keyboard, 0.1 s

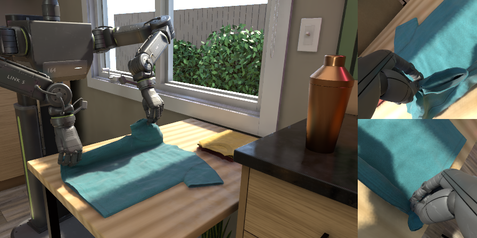R -318 367 782, -31 89 33, 62 45 -64, 0, tips 15 45 100, 19 51 106, 4 45 105, -10 41 102, -23 43 92. L -104 298 975, -15 98 15, -68 -21 70, 0, tips 11 -50 97, 20 -47 105, 2 -45 104, -10 -41 102, -24 -42 92. Base. Camera 421, 1 28 96, 100 -2 0

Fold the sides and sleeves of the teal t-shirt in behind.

R> d2 s2 i1 j1 L> d6 f3 s7
